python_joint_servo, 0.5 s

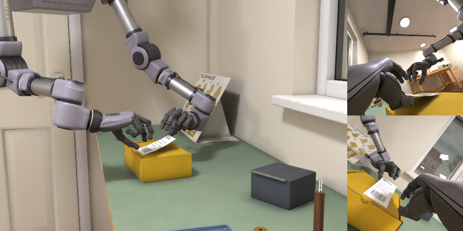R joints -3 -1 89 73 -58 -85, 449 -56 918, 32 51 -80, 42 68 60, 24, tips 15 31 124, 22 62 125, 5 77 125, -11 40 66, -27 38 59. L joints 20 9 41 106 -88 -104, 436 80 921, 3 -86 -50, -32 47 -82, 41, tips 15 -19 124, 23 -75 126, 5 -75 125, -11 -40 66, -27 -38 60. Torso joints 725. Base. Camera 1240 -899 1180, -61 78 -16, 79 62 -1
right.servo_j([-0.048, -0.018, 1.549, 1.268, -1.014, -1.478])
right.gripper.move(0.024)
right.move_thumb(0.015, 0.031, 0.124)
right.move_index(0.022, 0.062, 0.125)
right.move_middle(0.005, 0.077, 0.125)
right.move_ring(-0.011, 0.040, 0.066)
right.move_little(-0.027, 0.038, 0.059)
left.servo_j([0.347, 0.148, 0.716, 1.857, -1.532, -1.812])
left.gripper.move(0.041)
left.move_thumb(0.015, -0.019, 0.124)
left.move_index(0.023, -0.075, 0.126)
left.move_middle(0.005, -0.075, 0.125)
left.move_ring(-0.011, -0.040, 0.066)
left.move_little(-0.027, -0.038, 0.060)
torso.move(0.725)
base.move(0.000, 0.000, 0.000)

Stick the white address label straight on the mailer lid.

right.servo_j([-0.083, -0.012, 1.496, 1.529, -1.001, -1.683])
right.gripper.move(0.015)
right.move_thumb(0.015, 0.034, 0.124)
right.move_index(0.022, 0.060, 0.125)
right.move_middle(0.005, 0.064, 0.125)
right.move_ring(-0.011, 0.040, 0.067)
right.move_little(-0.027, 0.038, 0.060)
left.servo_j([0.348, 0.148, 0.713, 1.857, -1.533, -1.813])
left.move_thumb(0.015, -0.018, 0.124)
left.move_index(0.023, -0.074, 0.126)
